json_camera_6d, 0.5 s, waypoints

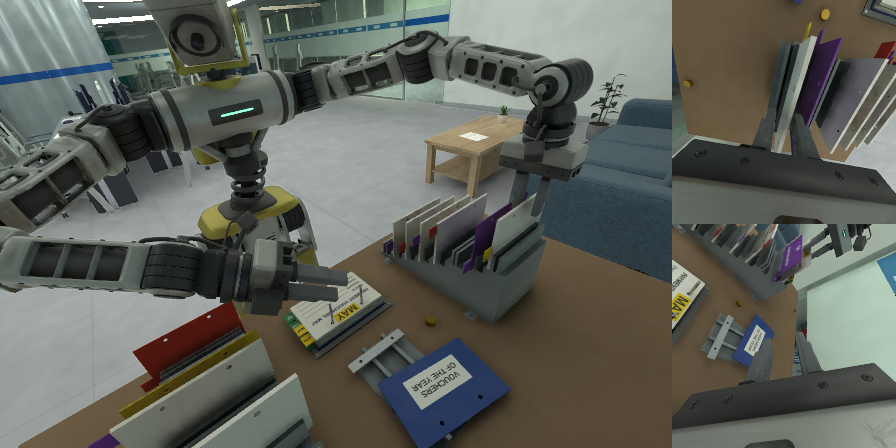R -3 90 433, 94 16 30, 32 -68 -65, 31. L 356 -34 555, 11 83 54, -60 -38 71, 24. Base. Camera 544, -11 -84 -54
{"right": {"position": [-0.003, 0.090, 0.433], "rotation": [-0.102, -0.712, 0.695, 0.324, -0.684, -0.653], "gripper": 0.031}, "left": {"position": [0.356, -0.034, 0.555], "rotation": [-0.793, 0.404, -0.456, -0.598, -0.375, 0.708], "gripper": 0.024}, "base": [0.000, 0.000, 0.000]}

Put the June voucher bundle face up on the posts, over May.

{"right": {"position": [-0.007, 0.066, 0.473], "rotation": [-0.123, -0.585, 0.801, 0.125, -0.810, -0.573], "gripper": 0.034}, "left": {"position": [0.356, -0.027, 0.561], "rotation": [-0.795, 0.395, -0.460, -0.596, -0.371, 0.712], "gripper": 0.000}, "base": [0.000, 0.000, 0.000]}
